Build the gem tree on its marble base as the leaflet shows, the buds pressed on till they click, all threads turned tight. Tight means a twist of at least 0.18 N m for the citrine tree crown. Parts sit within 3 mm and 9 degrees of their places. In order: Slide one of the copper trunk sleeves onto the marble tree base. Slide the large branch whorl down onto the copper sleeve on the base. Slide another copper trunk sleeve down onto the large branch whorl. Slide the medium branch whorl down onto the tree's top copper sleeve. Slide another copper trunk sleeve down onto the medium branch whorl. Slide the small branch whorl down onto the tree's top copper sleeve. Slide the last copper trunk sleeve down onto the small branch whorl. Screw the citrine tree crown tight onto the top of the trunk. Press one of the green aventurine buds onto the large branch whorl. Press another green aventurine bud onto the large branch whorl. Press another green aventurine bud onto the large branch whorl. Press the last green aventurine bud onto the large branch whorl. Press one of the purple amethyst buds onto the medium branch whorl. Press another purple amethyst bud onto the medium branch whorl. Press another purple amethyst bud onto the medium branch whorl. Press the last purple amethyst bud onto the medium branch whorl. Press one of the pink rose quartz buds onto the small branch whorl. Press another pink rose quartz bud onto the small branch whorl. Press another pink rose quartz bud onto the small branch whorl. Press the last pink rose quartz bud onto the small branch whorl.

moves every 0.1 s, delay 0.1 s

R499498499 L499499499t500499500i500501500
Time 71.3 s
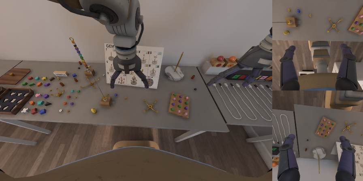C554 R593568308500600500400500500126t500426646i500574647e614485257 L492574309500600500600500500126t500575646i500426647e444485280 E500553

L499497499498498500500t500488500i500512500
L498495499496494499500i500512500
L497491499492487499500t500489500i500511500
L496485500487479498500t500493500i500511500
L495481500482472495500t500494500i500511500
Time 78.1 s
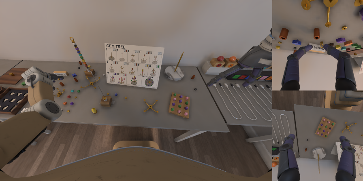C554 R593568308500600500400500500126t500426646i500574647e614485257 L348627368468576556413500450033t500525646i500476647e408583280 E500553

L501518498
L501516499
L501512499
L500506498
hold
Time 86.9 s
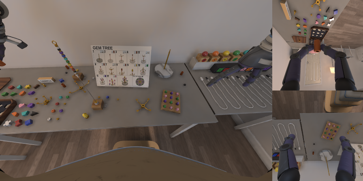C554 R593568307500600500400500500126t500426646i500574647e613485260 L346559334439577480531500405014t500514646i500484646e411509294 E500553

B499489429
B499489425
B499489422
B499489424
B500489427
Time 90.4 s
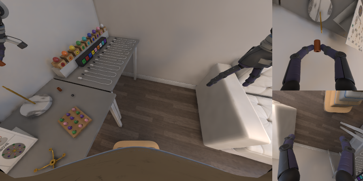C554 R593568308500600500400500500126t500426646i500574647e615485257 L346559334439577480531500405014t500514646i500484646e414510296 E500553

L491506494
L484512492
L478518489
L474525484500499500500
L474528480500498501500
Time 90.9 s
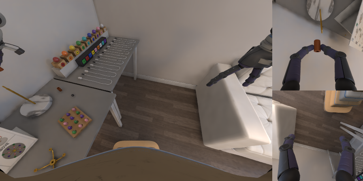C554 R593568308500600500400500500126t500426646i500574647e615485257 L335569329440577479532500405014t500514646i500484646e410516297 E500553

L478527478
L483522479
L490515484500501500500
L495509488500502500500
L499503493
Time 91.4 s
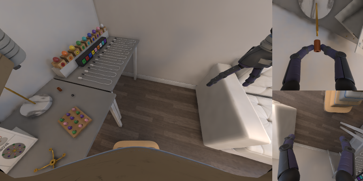C554 R593568308500600500400500500126t500426646i500574647e615485257 L328579321439577480532500405014t500514646i500484646e412526300 E500553

hold
hold
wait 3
L501498499
hold
hold
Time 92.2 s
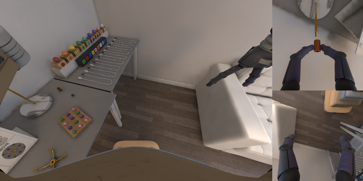C554 R593568308500600500400500500126t500426646i500574647e615485257 L328579321439577480532500405014t500514646i500484646e413527300 E500553

hold
L501501500
L502503501
L502504501
L502505500
L501506498
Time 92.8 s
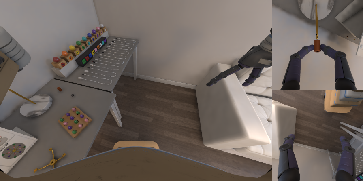C554 R593568308500600500400500500126t500426646i500574647e615485257 L328582322439577480532500405014t500514646i500484646e412528300 E500553

L500508498
L500512498
L501517498
L501528499
L501539499t500494498i500513495
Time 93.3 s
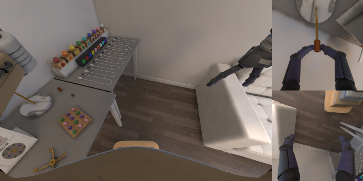C554 R593568308500600500400500500126t500426646i500574647e615485257 L328591322439577479532500405014t500514646i500484646e413534301 E500553

L500545498
L500545499
L501546499
L501546498
L501545498e488521492
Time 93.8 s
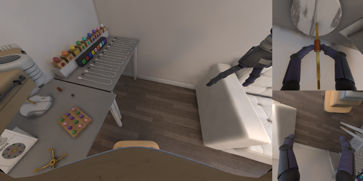C554 R593568308500600500400500500126t500426646i500574647e615485257 L328619322439576479532499405014t500515646i500484646e409549298 E500553

L501541498
L501528499
L501512499
L501502499
L501499498
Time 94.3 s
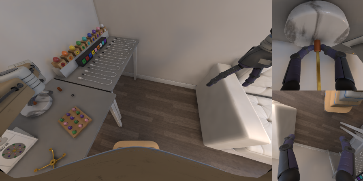C554 R593568308500600500400500500126t500426646i500574647e615485257 L328630322439576479532500405014t500515646i500484646e404555295 E500553

hold
hold
L504499498t500490496i500515494
L507499498t500482492i500526487
L512499498t500474486i500536478
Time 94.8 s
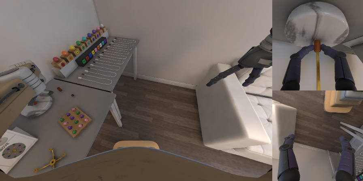C554 R593568308500600500400500500126t500426646i500574647e615485257 L329630322439576480532500405013t500514646i500484646e406555296 E500553

L518499498i500537478
L523498497t500476487i500538477
L518496494t500485491i500530482
L514498497
L508499498t500505505i500498504
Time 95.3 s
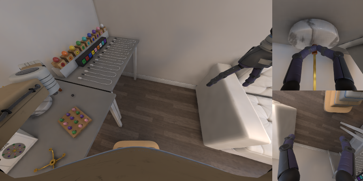C554 R593568308500600500400500500126t500426646i500574647e614485257 L338630322439577480531500405000t500503642i500493643e417556298 E500553

hold
Lt500502503i500500502
Lt500498501i500504500
Lt500494497i500509496
Lt500485492i500523488
Lt500485492i500523487
Lt500497497i500509494
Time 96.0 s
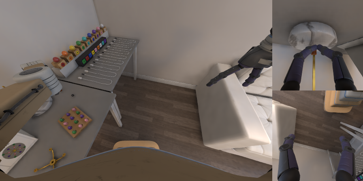C554 R593568308500600500400500500126t500426646i500574647e615485257 L338630322439576480531500405000t500505645i500494646e418556298 E500553

Lt500514500i500489500
Lt500521501i500480501
hold
hold
hold
hold
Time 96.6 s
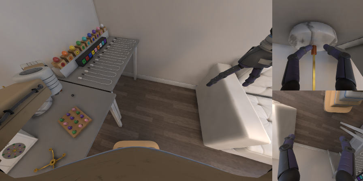C554 R593568308500600500400500500126t500426646i500574647e615485257 L338630322439576480531500405035t500526646i500474647e418556298 E500553

hold
Lt500499500i500501500
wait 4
L499499499500501500500
L497499499500504500500
L493498499500507500500
L488498499500511500500
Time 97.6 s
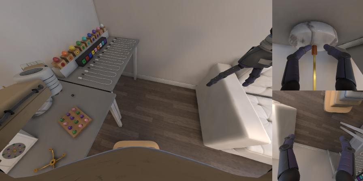C554 R593568308500600500400500500126t500426646i500574647e615485257 L336630322438576483526500403033t500525646i500475647e419558298 E500553

L484499499500511500500
L482499498501509500500
L481498497501505500500
L482498497500503500500
L485499497500503500500
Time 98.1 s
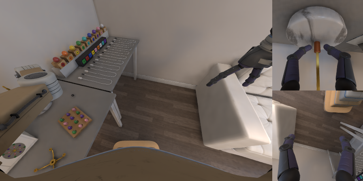C554 R593568308500600500400500500126t500426646i500574647e615485257 L328630322436577492513500401033t500525646i500475647e414560296 E500553

L489499497
L493498498
hold
L500498498
hold
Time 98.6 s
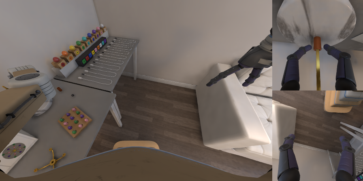C554 R593568308500600500400500500126t500426646i500574647e615485257 L323630321436577493511500401033t500525646i500475647e411560296 E500553

hold
Lt500495500i500505500
hold
Lt500495500i500505500
Lt500495500i500505500
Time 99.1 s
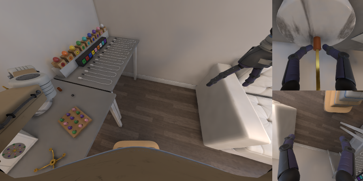C554 R593568308500600500400500500126t500426646i500574647e615485257 L323630321436577493511500401024t500520646i500480647e411561296 E500553

Lt500495500i500505500
Lt500495500i500505500
Lt500495500i500505500
Lt500495500i500505500
Lt500495500i500505500
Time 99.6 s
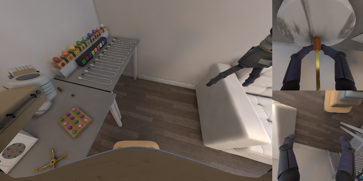C554 R593568308500600500400500500126t500426646i500574647e615485257 L323630321436577493511500401008t500512646i500487647e411561296 E500553

Lt500495500i500505500
Lt500495500i500505500
Lt500495500i500505500
Lt500499499i500503499
Lt500490495i500516492
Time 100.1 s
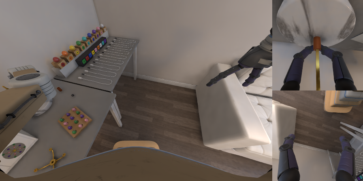C554 R593568308500600500400500500126t500426646i500574647e615485257 L323630321436577493511500401000t500507646i500492647e411561296 E500553

Lt500487494i500519490
Lt500489495i500516492
Lt500496499i500506498
Lt500498499i500504499
Lt500498499i500504499
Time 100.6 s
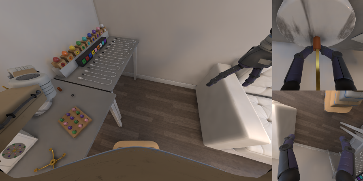C554 R593568308500600500400500500126t500426646i500574647e615485257 L323630321436577493511500401000t500506646i500493647e411561296 E500553

Li500504498
Lt500498499
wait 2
L502498499
L504498499
L506499499
L506499499
L506498499t500490495i500514493
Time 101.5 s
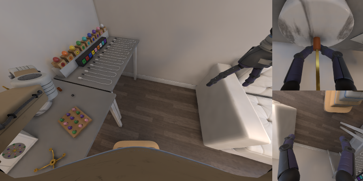C554 R593568308500600500400500500126t500426646i500574647e615485257 L325630321436576493511500401000t500507646i500493646e413561296 E500553

Lt500480488i500529482
Lt500471480i500541468
L506498500
L507498501500501500500t500476483i500537470
Lt500475483i500539469
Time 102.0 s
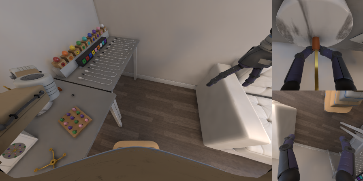C554 R593568308500600500400500500126t500426646i500574647e615485257 L325630321436576493511500401000t500502643i500495646e415561296 E500553

hold
hold
hold
L505498500
L507498500i500541467
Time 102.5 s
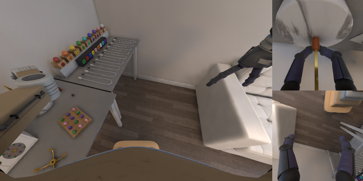C554 R593568308500600500400500500126t500426646i500574647e615485257 L326630321436576493511500401000t500502643i500494647e415561296 E500553

L510498500
L514498500
L518499500
L520499500
L522499500
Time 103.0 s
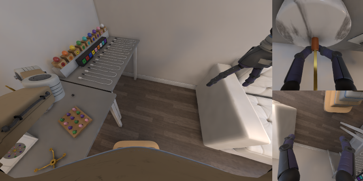C554 R594568308500600500400500500126t500426646i500574647e616485257 L331630321435576493511500401000t500502643i500493647e421562297 E500553

L522499500
L518499500
L514499500
L511499500
hold
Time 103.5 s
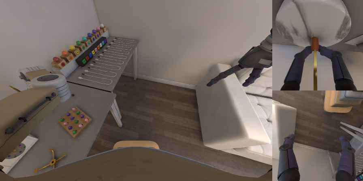C554 R594568308500600500400500500126t500426646i500574647e615485257 L334630320435576493511500401000t500502643i500493647e425563297 E500553

hold
hold
Lt500479487i500537473
Lt500493497i500518491
Lt500508502i500497499
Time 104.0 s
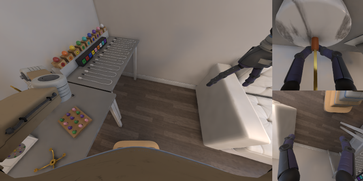C554 R593568308500600500400500500126t500426646i500574647e615485257 L335630321436576493511500401000t500502644i500493647e425563297 E500553

Lt500520502i500486499
Lt500522502i500481500
Li500482499
Li500491500
L500499499i500497500
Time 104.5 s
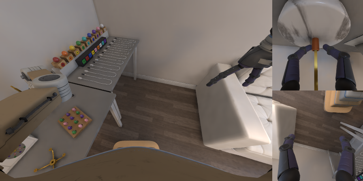C554 R593568308500600500400500500126t500426646i500574647e614485257 L336630321436576493510500401034t500525646i500474646e425563297 E500553

Li500501500
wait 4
L499499499
hold
hold
L500498498
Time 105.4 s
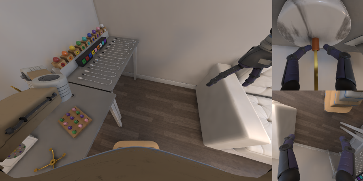C554 R593568308500600500400500500126t500426646i500574647e614485257 L335630321436576493511500401033t500525646i500475646e425563297 E500553

hold
E501500
E514499
E542496
E574493
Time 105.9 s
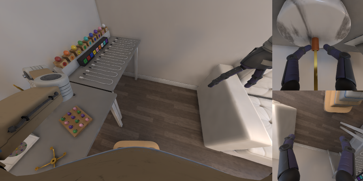C553 R600569298500600500400500510126t500426646i500574647e617485246 L345630336436576499501500400033t500525646i500475646e432563303 E505553

E598490
E603490
E587492
E554495
hold
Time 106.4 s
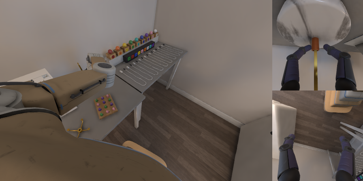C551 R620569247500600500414500552126t500426646i500574647e613486193 L406631391442576527458500409033t500525646i500475646e471564324 E531550

hold
hold
hold
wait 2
L501496499t500501500i500499500
L502493499
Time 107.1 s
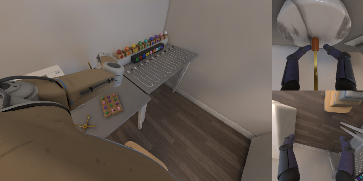C551 R621569245500600500415500553126t500426646i500574647e612486191 L410631393442576528456500410033t500525646i500475646e473564325 E532550

L504488498e506491501
L507485497
L511482496
L513480494500499500500
L517480491500496500500
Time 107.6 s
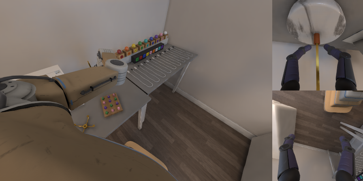C551 R621569245500600500415500553126t500426646i500574647e612486191 L415622391442576528457500410035t500526646i500474646e479559323 E532550

L522480488500492500500
L527478485500484500500
L530476482500477500500
L526473477499472499500
L515473472499470499500
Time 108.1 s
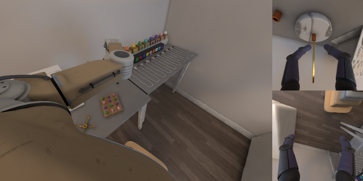C551 R621570245500600500415500553126t500426646i500574647e612486191 L428611382437577508487501401035t500526646i500474646e483546324 E532550

L498475468500473499500
L482476464500476498500e495473505
L471478460500479497500e498476502
L465479457500481497500e498483502
L462480458500482498500e493485503
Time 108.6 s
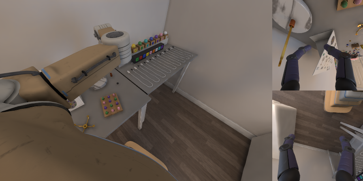C551 R621570245500600500415500553126t500426646i500574647e612486191 L418598360443580481533501405035t500526646i500474646e483534325 E532550

L462480459500482498500e489482506
L462480458500482498500e486483508
L462480458500482498500
L462480459501482498500
L462481459501482498500
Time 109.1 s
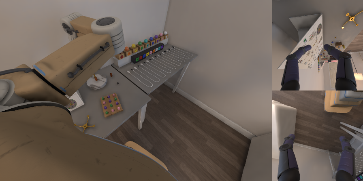C551 R621570245500600500415500553126t500426646i500574647e612486191 L398588338456583465562500422035t500526646i500474646e475526329 E532550

L461482459501483499500
L460484461501486499500
L459489463501489499500
L456494465500492500500e462498510
L454500467500496500500e459502508
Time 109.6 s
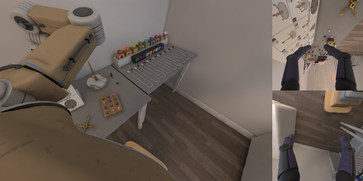C551 R621570245500600500415500553126t500426646i500574647e612486191 L376583318467584458578500437035t500526646i500474646e455522336 E532550

L453504469e458508507
L451506469e454511504
L450506470501501500500e451510501
L451506470e452506497
L451506469
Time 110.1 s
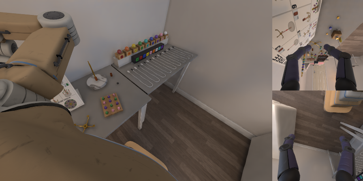C551 R621569245500600500415500553126t500426646i500574647e612487191 L349587301467585459578499437035t500526646i500474646e429526337 E532550

L450506469501501501500
L452506470
L451505470501502500500
L451505470
L450506469
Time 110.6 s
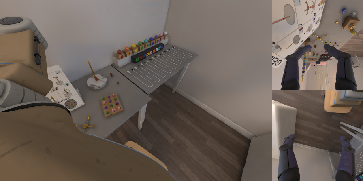C551 R621570245500600500415500553126t500426646i500574647e613486191 L322591285468586460577499436035t500526646i500474646e401527326 E532550

L451506471501501501500
L454505473
L456504475502502501500
L461510477502505501500
L466520479502509500500
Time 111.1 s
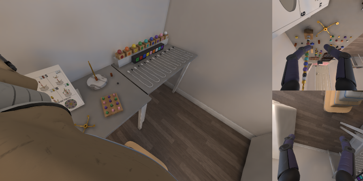C551 R621570245500600500415500553126t500426646i500574647e613487192 L301595272466586462575500434035t500526646i500474646e378534302 E532550

L477526484502513499500
L487529487502515498500e493517482
L493525494502514499500
L497520498502511499500
L499510498501507500500
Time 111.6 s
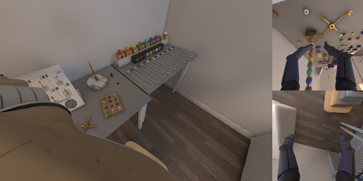C551 R621570245500600500415500553126t500426646i500574647e613487192 L294610267462588473557499418035t500526646i500474646e373542293 E532550

L500504499
hold
hold
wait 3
L501498498
hold
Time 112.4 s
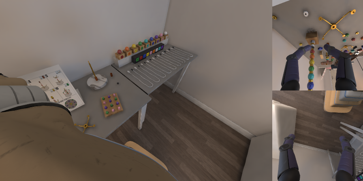C551 R621570245500600500415500553126t500426646i500574647e613487192 L294611267461588474555500417035t500526646i500474646e374542294 E532550

L501498499
hold
hold
B501500501
B508498511
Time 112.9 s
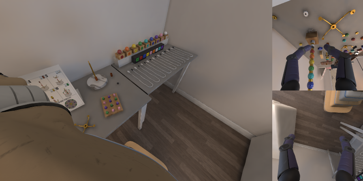C551 R621570245500600500415500553126t500426646i500574647e613487192 L294611267461588474555500417035t500526646i500474646e374542294 E532550

B519496528
B529495542
L503497502500500500500 B533494547
B529494541
B519496527
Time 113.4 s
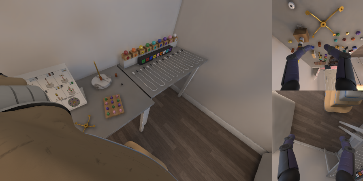C551 R621570245500600500415500553126t500426646i500574647e614487194 L294611267461588474555500417035t500526646i500474646e373542292 E532550

hold
hold
hold
hold
hold
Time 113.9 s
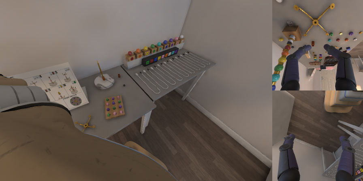C551 R621569245500600500415500553126t500426646i500574647e613487192 L294611267461588474555500417035t500526646i500474646e374542294 E532550

hold
hold
hold
L501507499
L502517500
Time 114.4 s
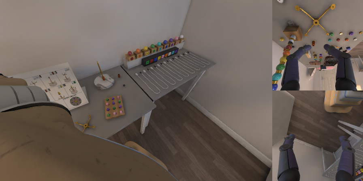C551 R621570245500600500415500553126t500426646i500574647e613487192 L294612267461588474555500417035t500526646i500474646e373543294 E532550

L503530500
L504539500
L504534500
L504523500
L502510500
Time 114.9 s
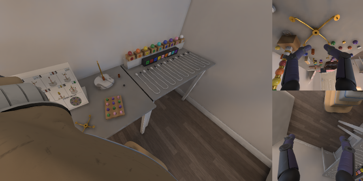C551 R621570245500600500415500553126t500426646i500574647e613487192 L296628268461588474555500417035t500526646i500474646e374549293 E532550

hold
hold
L500502500
L500507500
L500513501
